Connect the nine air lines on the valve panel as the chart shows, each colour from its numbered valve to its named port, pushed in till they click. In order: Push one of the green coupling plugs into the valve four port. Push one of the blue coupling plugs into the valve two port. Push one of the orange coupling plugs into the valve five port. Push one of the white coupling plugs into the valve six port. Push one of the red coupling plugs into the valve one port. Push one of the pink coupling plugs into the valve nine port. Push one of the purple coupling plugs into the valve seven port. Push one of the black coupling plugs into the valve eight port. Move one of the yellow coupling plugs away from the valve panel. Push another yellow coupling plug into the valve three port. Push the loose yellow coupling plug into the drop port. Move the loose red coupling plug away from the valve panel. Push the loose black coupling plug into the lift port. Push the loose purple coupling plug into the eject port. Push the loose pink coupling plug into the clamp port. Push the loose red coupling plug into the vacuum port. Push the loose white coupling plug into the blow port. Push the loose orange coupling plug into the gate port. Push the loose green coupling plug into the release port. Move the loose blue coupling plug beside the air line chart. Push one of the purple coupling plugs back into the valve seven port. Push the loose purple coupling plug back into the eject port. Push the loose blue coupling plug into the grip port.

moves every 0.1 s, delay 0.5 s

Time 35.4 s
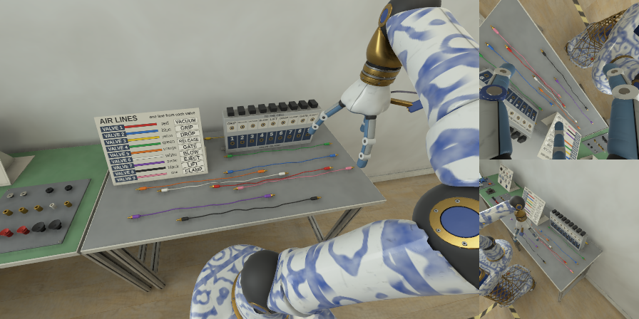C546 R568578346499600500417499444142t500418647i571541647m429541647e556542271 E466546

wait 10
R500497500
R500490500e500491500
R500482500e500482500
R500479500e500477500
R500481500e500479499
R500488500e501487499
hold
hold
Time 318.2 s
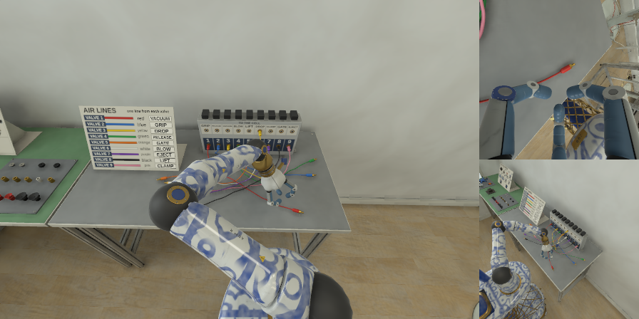C548 R543665352545587482532465412027t500479632i518511633m481511632e468588300 E500548

R479491500490474514500e515479498
R478494500491474514500
R479497501493474514500
R480499501495474515500
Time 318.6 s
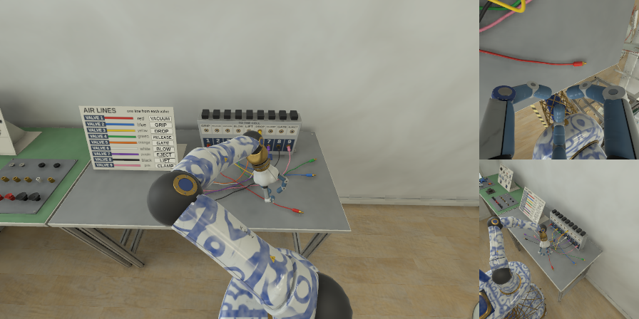C548 R533660352536591481567461437027t500479632i518511633m481511632e474575297 E500548

R479499500495473516500
R479499500495473515500
R479500501495474515500
R479500501496474515500
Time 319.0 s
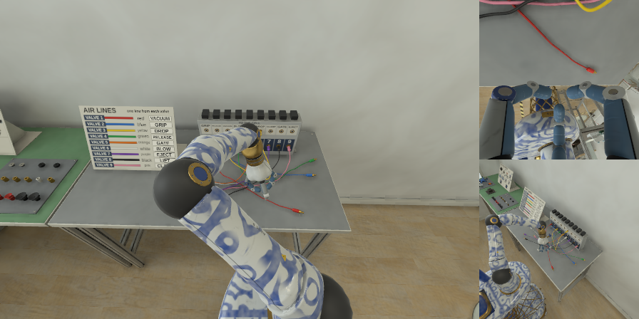C548 R524656353526594479591469473027t500479632i518511633m481511632e480565296 E500548

R479499501497473515500
R479499500498473515500e513493504
R479500500499473515500e512494503
R479500500501473515500e513493502
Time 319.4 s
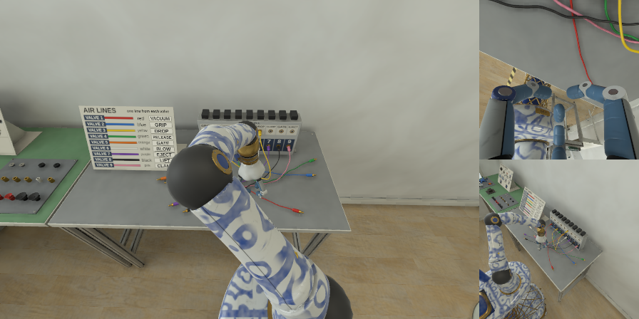C548 R515656353514597479599489513027t500479632i518511633m481511632e487557296 E500548

R479500500502473515500e513492502
R479500500503474515500e513493502
R479500501504473516500e513494504
R479499500504473516500e512496505
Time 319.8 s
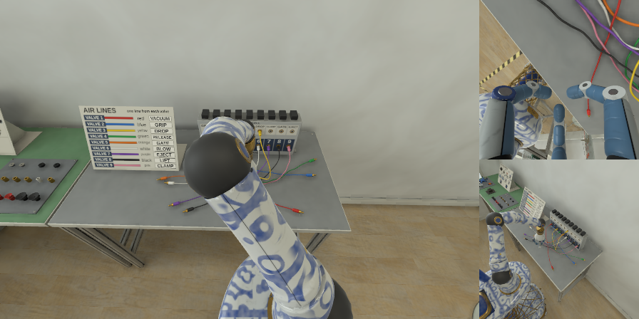C548 R505656353502597478586510550027t500479632i518511633m481511632e494553297 E500548

R479500500504473516500e510498507
R479501501504474515500
R480502501505474515500
R479504500507473515500
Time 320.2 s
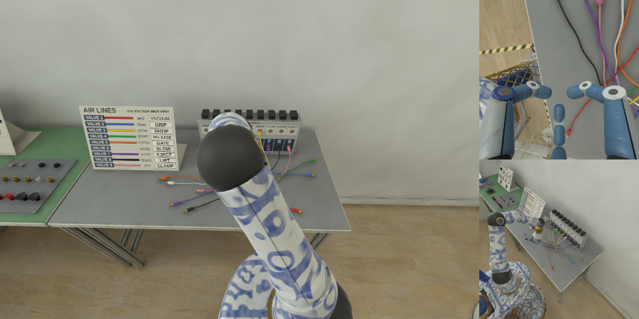C548 R496656353490597479556523579027t500479632i518511633m481511632e499550298 E500548

R479506500509474515500
R479507500510475514500
R479508500511475514500
R479509500512474514500
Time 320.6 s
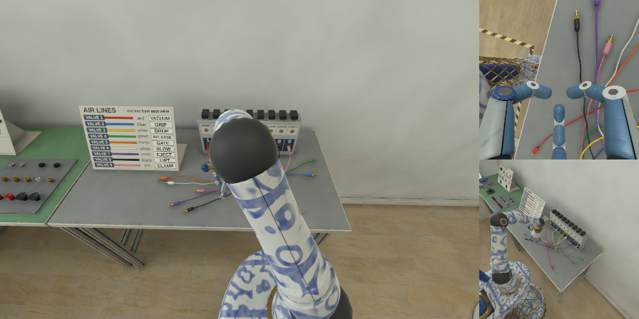C548 R487656353477595478516526595027t500479632i518511633m481511632e503549301 E500548

R479509500512475514500e501505509
R479509500511475514500
R479511500511476514500
R482513501510479512500
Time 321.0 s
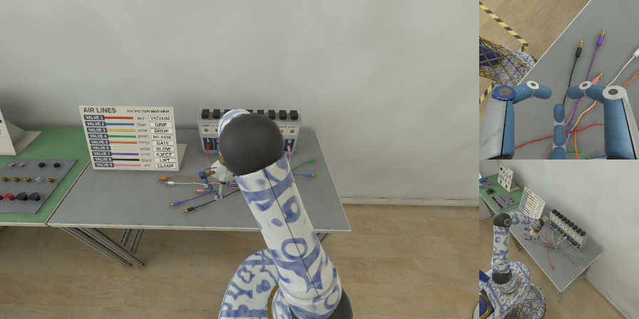C548 R478658353467592478475514596027t500479632i518511633m481511632e506550304 E500548

R488516501507485509500
R493517500504491505500
R497512500502496503500
hold
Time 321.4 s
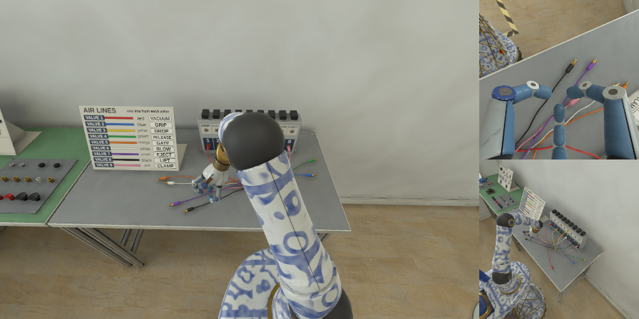C548 R468662354457588479441490580027t500479632i518511633m481511632e506552308 E500548

hold
hold
R493505497500501500500
R485511493500502500500
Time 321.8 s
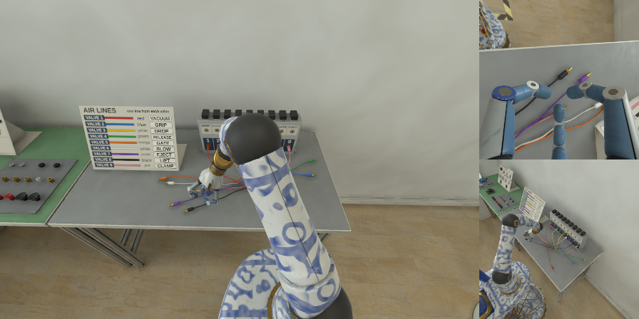C548 R462669354451584477426474562027t500479632i518511633m481511632e507557314 E500548

R480514491500502500500
R479515492500502500500
R481518492500502500500
R484520493
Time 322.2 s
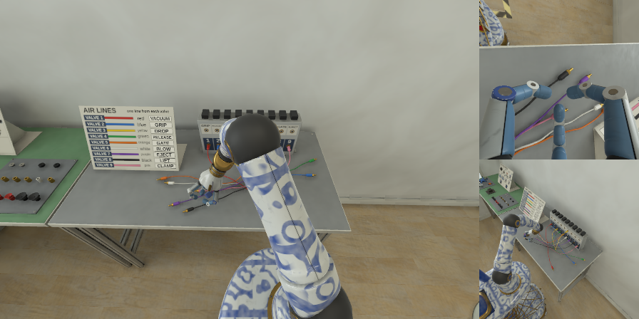C548 R462670354450584477426473561027t500479632i518511633m481511632e507557315 E500548

R490519496e490512504
R495515498
R499509500
R500503500
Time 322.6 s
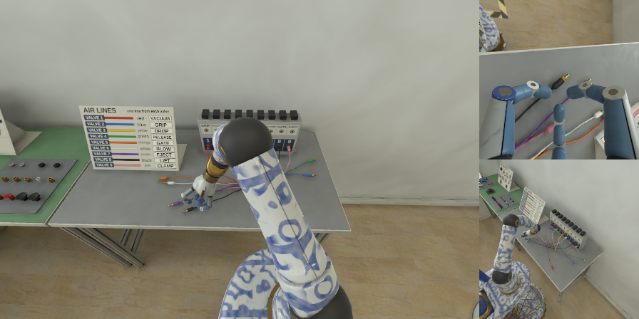C548 R455675351450584478427473563027t500479632i518511633m481511632e503560315 E500548

hold
Rt500500501
Rt500503501i498498500m501499501
Rt500505501i496497500m506496501
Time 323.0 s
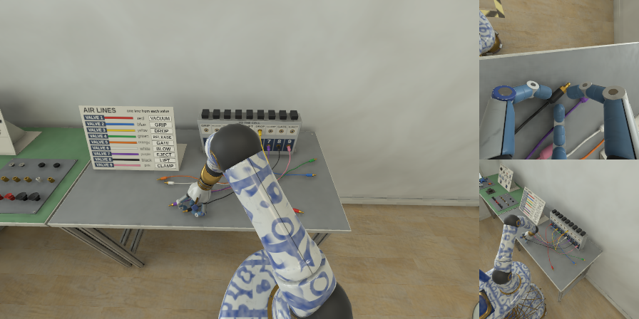C548 R450683349450584479428473564027t500479632i518511633m481511632e499565317 E500548

R499501500t500505500i496497500m504497500
Rt500505500i495498500m504497500
R499501500t500504500i495498500m504497500
Rt500502500i498499500m502499500
R500501500t500501498i497498498m503498497
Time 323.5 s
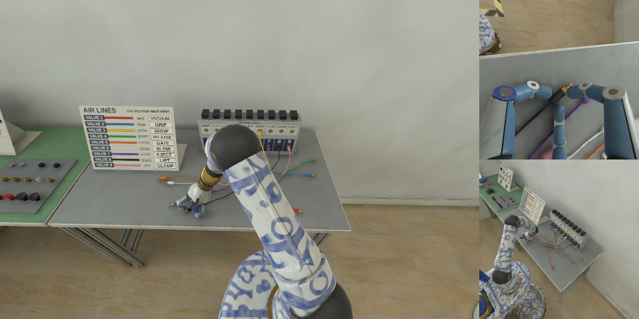C548 R450684349450584479428473564026t500479633i518511633m482511632e499565317 E500548

Rt500502497i496498497m504497496
hold
hold
R506490502
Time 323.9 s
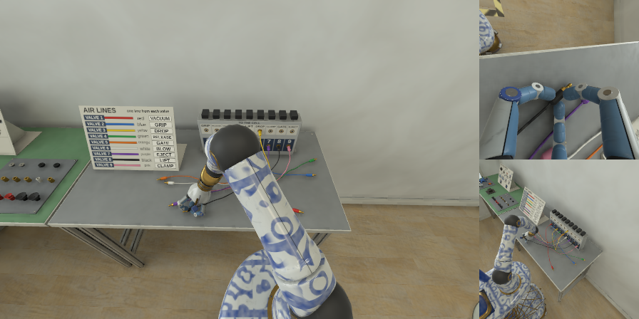C548 R450684349450584479428473564014t500485633i513508633m487508633e499566318 E500548

R513478504500501500500t500503498m504497497
R522468504501506499500t500505497i497498499m506495496
R529465503501511498500m507495495
R535465501502517498500t500506497i497498499m507494495
R538467499502521498500i497498499m508494494
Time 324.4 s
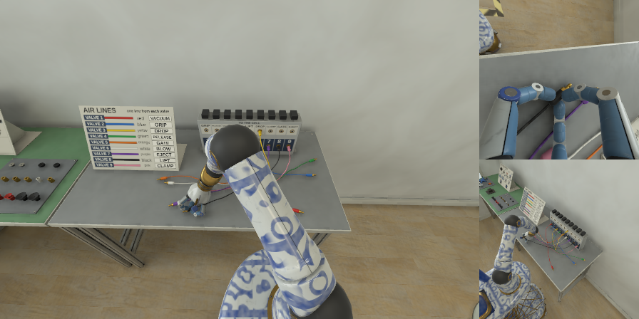C548 R450684349450584479428473564012t500485632i511507631m488508632e499566318 E500548

R539469498503523498500t500507496m508493494
R539470497503524497500t500507495i496498498m509492492
R540471497502525497500i496497498m510491491
R539471497502525497500t500508494
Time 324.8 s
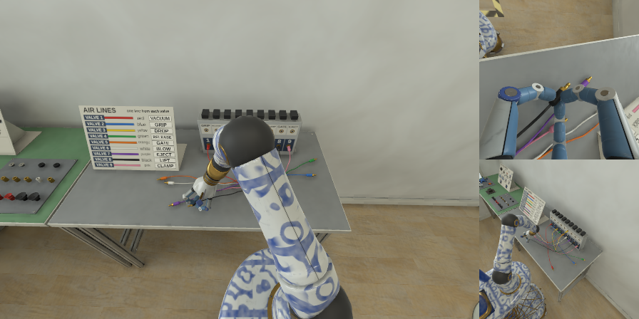C548 R458672351449585484433473569010t500486632i509505630m488508632e505556312 E500548

R539472497503525497500t500509494i496497498m511490490
R539471497503525497500
R539471497503525497500t500510493i495497498m512489489
R538472498502525497500
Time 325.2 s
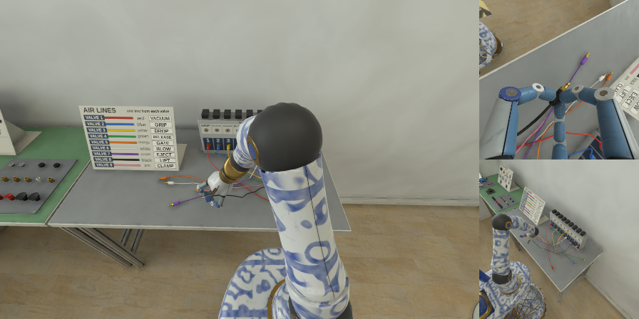C548 R474659351449586505458471586009t500486632i508505630m488508632e517542298 E500548

R536474502503526498500i496498499m512489488
R532478508504526498500
R525485518505525500500i498499501
R517491527505524502500
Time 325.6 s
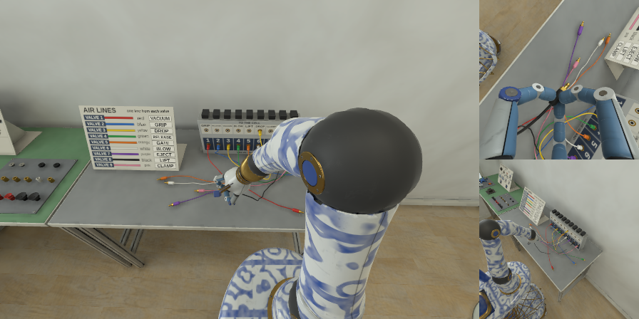C548 R491647350457587525490468594009t500486632i508504629m488507632e530533280 E500548

R510498532505521503500t500509493i499499501m511489489
R505503532506518503500
R503504531506516503500i500500502
R502504527505513504500
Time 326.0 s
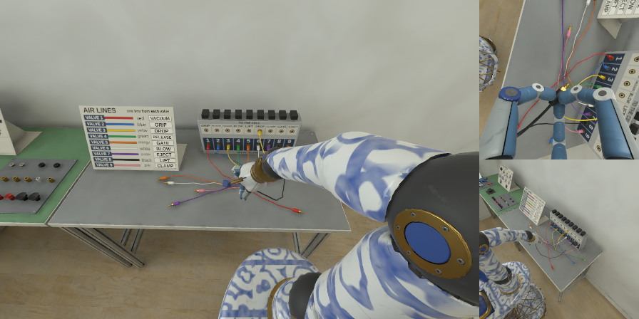C548 R506637350471586542523464590008t500486633i507504629m488507633e541531264 E500548

R501503523505511504500i501500503
R501504520505509503500
R500503519505509502500
R501503522505510503500e462507510
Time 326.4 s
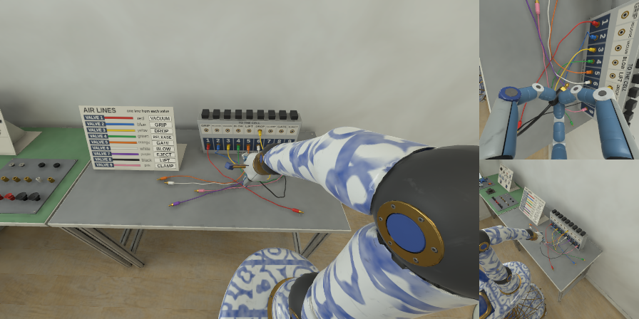C548 R511635362483582555551460576008t500486633i507504629m488507633e538531268 E500548

R502504533507514505500t500508494i501501502m509490490e448514516
R502507544509518508500t500508493m510490489e436523525
R501511550510518508500t500509493m510489489e440529532
R503514550509515506500i500500501m511489489e453532536
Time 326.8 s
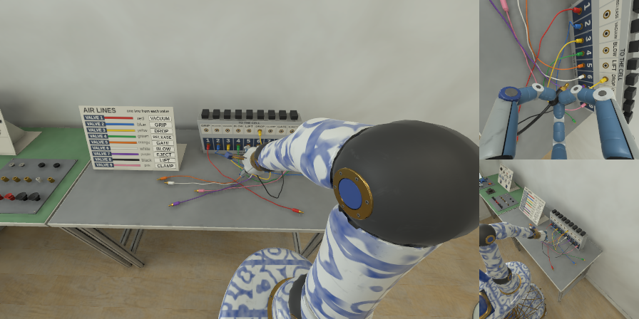C548 R512637372488578562565459564008t500486633i507504629m488507633e532532276 E500548

R503516548506510504500t500510492i499499500m512488487e469531538
R501516544504505503500i498499500e483527537
R501512537e495520532
R502506528e502512523
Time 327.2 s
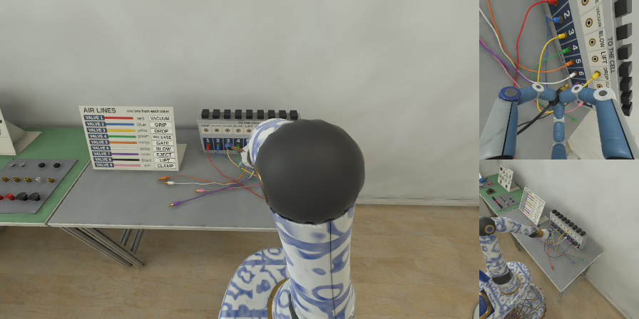C548 R513638385495571570578459547009t500486632i509505631m488507632e514537283 E500548

R501502516
hold
Rt499509493i499499501m510490489
R501499500t500507494i500500501m508491491
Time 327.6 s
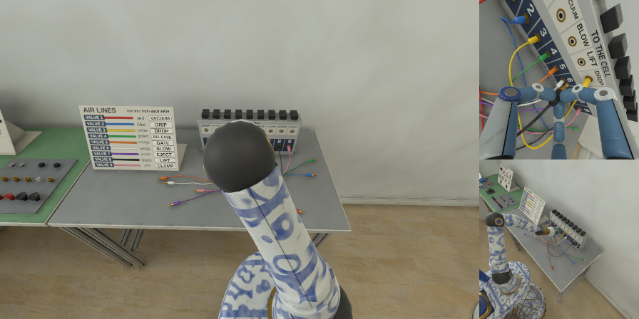C548 R514644405502565576587461531010t500486632i509505631m488507632e501549298 E500548

R501499502
R499499508500501500500t500508494m509491491
R498499515
R498499518500501500500
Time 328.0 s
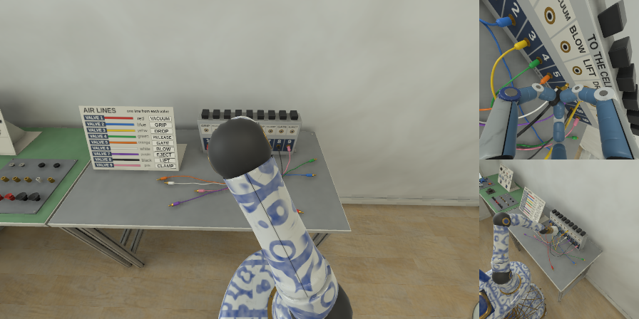C548 R514646413502564577587461530010t500486632i509505631m488507632e501553304 E500548

R499498517500501500500t500508496i493496495m510495493
R500499513
R500499511
R501499508
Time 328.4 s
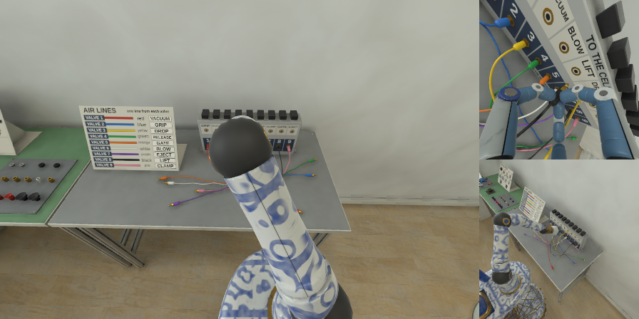C548 R514645415502564577587461530010t500485632i509505631m488507632e501553305 E500548

R500498506501500500500i496498498m510493493
R500497506
R500498507t500509495i496498498m512493492
Rt500509494i496497498m512492491
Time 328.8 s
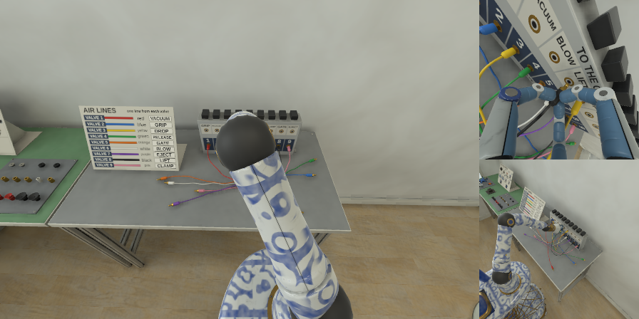C548 R513645421503564577588461529009t500486633i508504630m488508633e504555310 E500548

R500500504i496498499
Rt500508494i497498499m511493492
Rt500508495i497499500
Ri498499500m510493493
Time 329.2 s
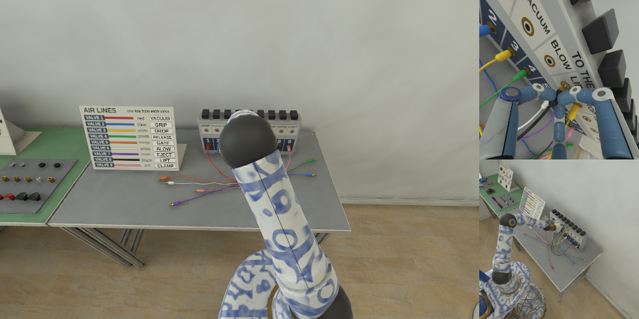C548 R513645424503564577587461529007t500486633i505503627m488508633e505556311 E500548

hold
Rt500507495m510494493
R500500501t500504497i501501502m507496495
R500501499501500501500t500499498i507504504m501499498
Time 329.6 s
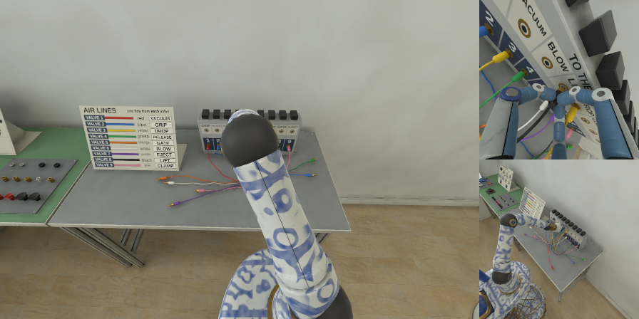C548 R513644425503564577587461529007t500486633i505503627m488508633e505556312 E500548

R500504495506500500500t500496499i510506505m497501499
R500505492512500500500t500496500i510506504m496501500
R499502490516500499500t500497500m495501500e444534485
R501501491518500499500m496501500e446540486
R501501492518500499500m497501500e453543488
R501502492518500500500e460545490
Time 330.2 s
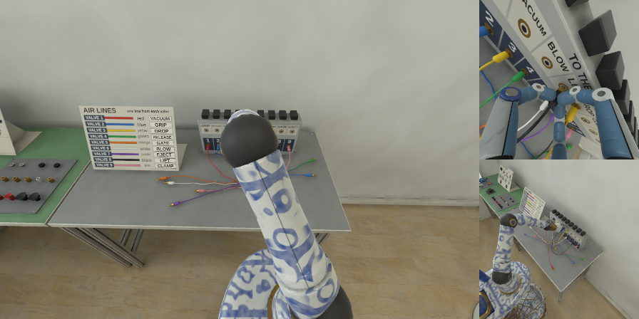C548 R513645425503563577588461528008t500486633i506504628m488508633e505556311 E500548

R501502491518500500500
R501502492517500499500m500500501
R501501495512500499500m501500500
hold
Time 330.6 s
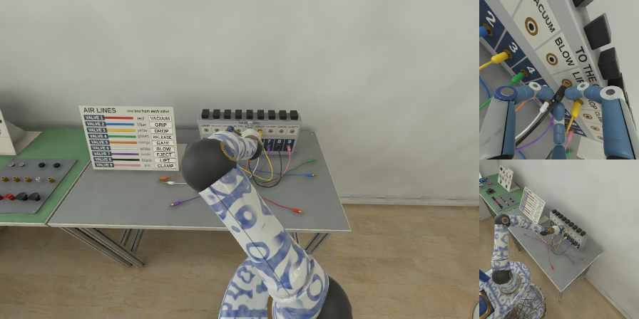C548 R513646421503547588587456521021t500481632i516509632m484509632e486567306 E500548

hold
Rm501499500
Rt500502500i498499500m502499500
Rt500505500i496498500m504498500
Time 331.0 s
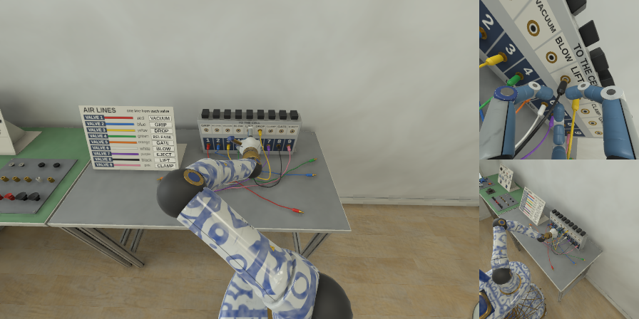C548 R513645418502526597587452511023t500481632i516510633m482510633e472583303 E500548

Ri496498500m504498500
Rt500504500i496497500m504497500
Rt500504500i496497500m504497500
Ri496497500m504497500
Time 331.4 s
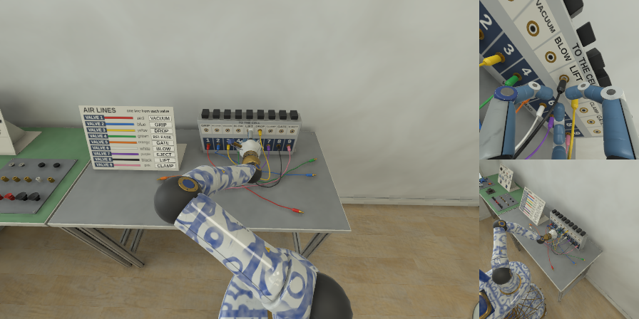C548 R513645418502521598587451508022t500481632i516510633m483510633e471587303 E500548

Rt500504501i495498500m505498500
R500499500t500504501i495498500m505498500
Rt500504500i495498500m505498500
Rt500505500i495497500m505497500
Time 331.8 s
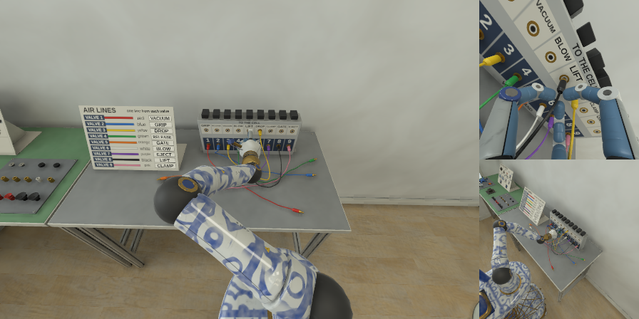C548 R513645418502521598587451508013t500486632i512507633m487507633e470587303 E500548

Rt500501499i494496498m503498499
Rt500502498i497498497
Rt500511492i486491487m514491488
Rt500520484i476486474m524486475
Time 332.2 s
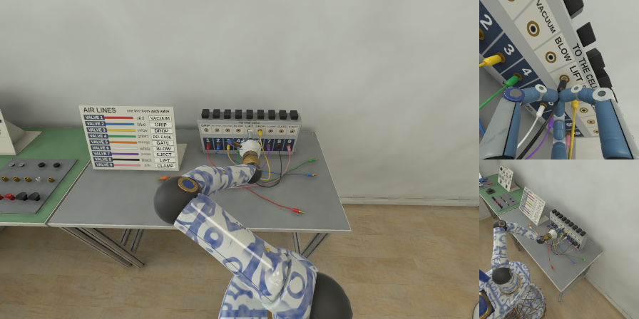C548 R513645418502521598587451508002t500491633i508505633m492505633e470587303 E500548

Rt500525478i471483463m529483465
Ri472483464
Rt500523479
R500500503
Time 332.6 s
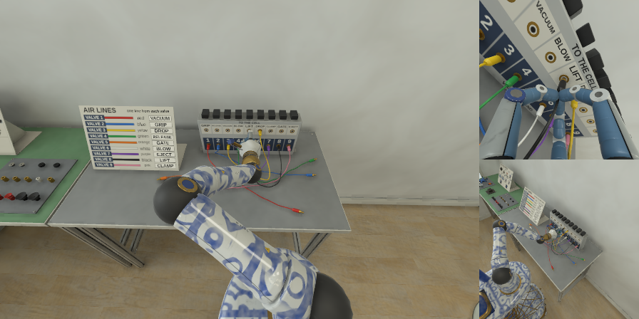C548 R513645418502521598587451508000t500491634i506504634m493504634e470587302 E500548

R500500507m527484467
R500500509i472484465
R500500510
R500500512
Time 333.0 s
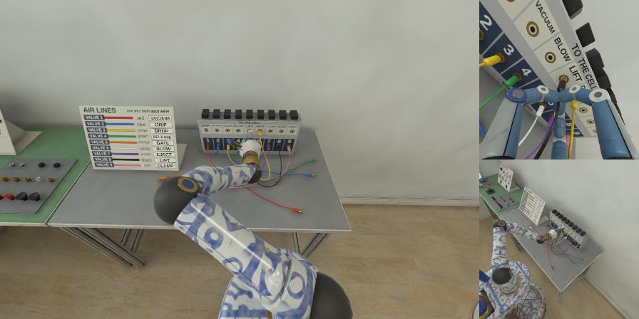C548 R513645418502521598587451508000t500493632i505503633m495504633e470587303 E500548

R500500514
R500500515
R499500515t500522481
R500501512
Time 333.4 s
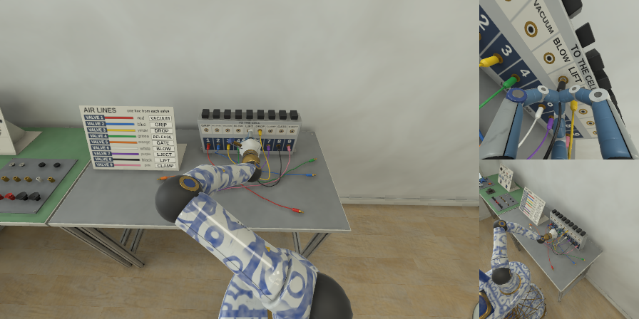C548 R513645420503521598587451508000t500493632i505503633m495503632e471587304 E500548

R500501512
hold
hold
R500500507t500519484i474485471m524485473e500503502
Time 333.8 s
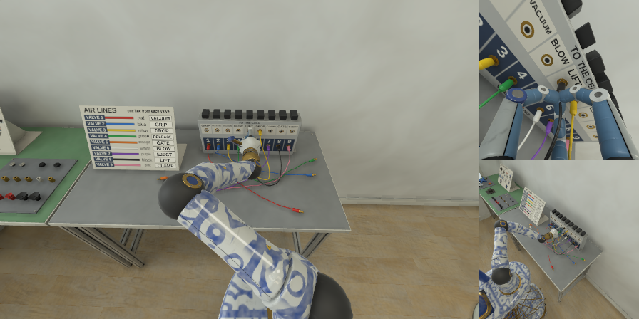C548 R513645422503521598587451508000t500493631i506503633m495504631e472587306 E500548

R501500502t500507493i487492486m511493488
R501500499t500491500i505503497m493503499
R500499498t500486502i512507500m487507501
R500499498t500485504i513509501m486508503
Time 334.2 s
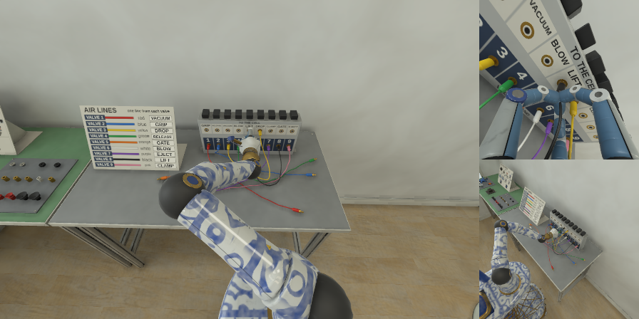C547 R513645423503521598587451508000t500493631i506504633m495504631e472587306 E500548

R500498495i509506502
R500490489t500497501i503502501m496502501
R499480482t500501500
R495473469499499498500m501500500e498471469
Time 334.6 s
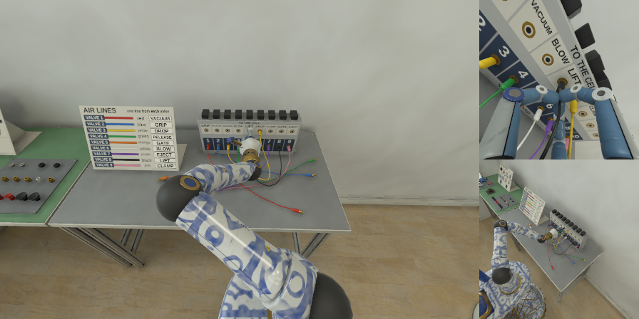C548 R513645420503521598587451508003t500489629i509504631m492504630e471588304 E500548

R490474460496496495500e499466460
R480486459491490489500e504464460
R471500464487485484500e510465466
R466510469484481482500e515467475
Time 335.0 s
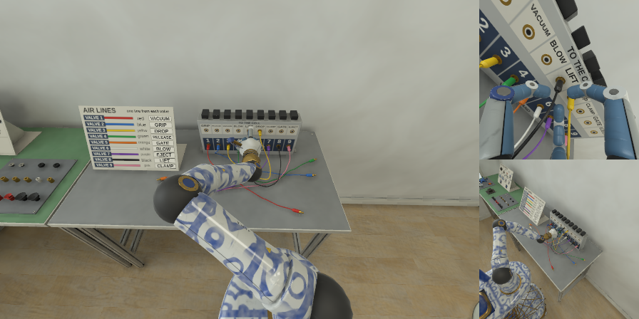C548 R513642417502521598587451508029t500477633i519511633m480511633e471585302 E500548

R465514473483479483500e521467484
R466515477483478485500e529465494
R466515479482476487500e537464502
R467513480482475488500e543465510
